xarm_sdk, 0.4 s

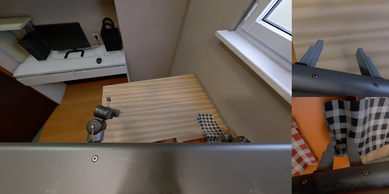R 218 -550 63, 21 -12 -97, 96 20 18, 27. L 419 233 146, 42 -3 -91, -17 -98 -5, 70. Base. Head 0 58. Camera 119 0 844, 53 0 -85, 0 -100 0
right.set_servo_cartesian([218.4, -550.0, 62.6, 169.2, 9.1, 100.1])
right.set_gripper_position(207)
left.set_servo_cartesian([419.4, 233.5, 145.9, -176.9, -24.6, -11.4])
left.set_gripper_position(541)
base.move(0.0, 0.0, 0.0)
head.move(0.0, 58.1)

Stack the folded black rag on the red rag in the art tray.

right.set_servo_cartesian([217.7, -549.9, 62.3, 169.3, 9.1, 100.1])
right.set_gripper_position(308)
left.set_servo_cartesian([419.4, 233.4, 145.9, -176.9, -24.6, -11.4])
